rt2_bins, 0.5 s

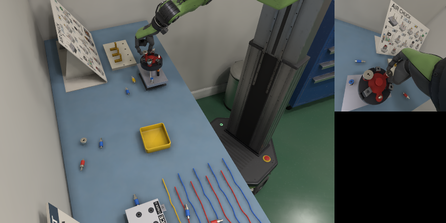R 393 -372 147, 2 1 -100, 58 -82 0, 6, tips 6 32 124, 22 62 125, 6 45 69, -10 42 62. Base. Camera 1021 448 927, -45 -48 -76, -73 68 1

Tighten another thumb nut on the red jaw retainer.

0 128 128 128 128 128 128 221 128 116 129 124 139 130 128 128 128 128 128 128 128 128 128
